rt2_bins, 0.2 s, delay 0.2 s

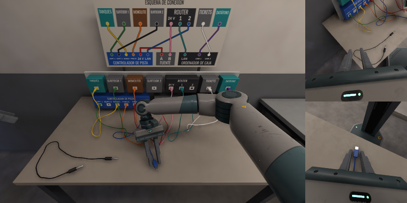R 451 -9 17, -55 -18 -82, -32 95 0, 30. L 504 554 246, 47 -33 -82, -57 -82 0, 30. Base. Head 0 36. Camera 139 1 590, 81 0 -59, 0 -100 0

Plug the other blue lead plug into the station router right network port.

0 131 128 137 128 128 126 255 128 128 128 128 128 128 196 128 128 128 128 128
